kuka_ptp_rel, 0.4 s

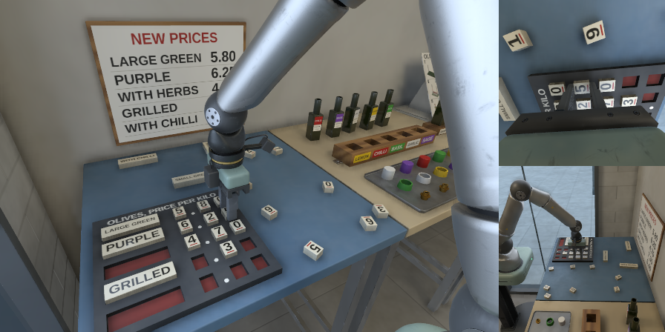R joints 13 27 27 117 -19 40 -62, 479 78 31, 0 0 -100, -100 2 0, 29. Torso joints 475. Base. Camera 53 264 413, 76 -42 -50, -47 -88 2

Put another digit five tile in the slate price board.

PTP_REL {A1 -0.05, A2 0.15, A3 -0.07, A4 0.01, A5 -0.11, A6 -0.14, A7 0.07}
GRIP(19.1)
